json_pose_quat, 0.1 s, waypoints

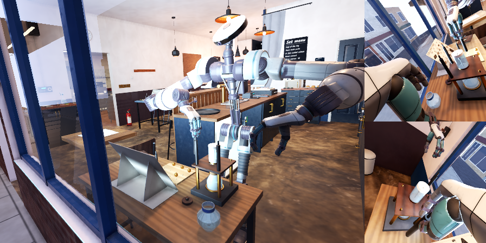R 466 1 1020, 3 4 -100, 44 90 5, 6, tips 22 45 152, 33 71 154, 8 71 154. L 562 431 1051, 13 -23 -96, -47 84 -26, 68, tips 21 -14 153, 34 -102 155, 9 -102 154. Base. Camera 1310 658 1338, -73 -65 -22, -65 76 -6
{"right": {"position": [0.466, 0.001, 1.020], "rotation": [0.009, 0.224, 0.974, 0.022], "gripper": 0.006, "thumb": [0.022, 0.045, 0.152], "index": [0.033, 0.071, 0.154], "middle": [0.008, 0.071, 0.154]}, "left": {"position": [0.562, 0.431, 1.051], "rotation": [0.032, -0.251, 0.959, -0.129], "gripper": 0.068, "thumb": [0.021, -0.014, 0.153], "index": [0.034, -0.102, 0.155], "middle": [0.009, -0.102, 0.154]}, "base": [0.000, 0.000, 0.000]}

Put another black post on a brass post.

{"right": {"position": [0.457, 0.024, 1.035], "rotation": [0.007, 0.230, 0.973, 0.023], "gripper": 0.000, "thumb": [0.023, 0.059, 0.148], "index": [0.032, 0.064, 0.152], "middle": [0.008, 0.064, 0.151]}, "left": {"position": [0.563, 0.431, 1.050], "rotation": [0.031, -0.250, 0.959, -0.127]}, "base": [-0.001, 0.000, 0.000]}
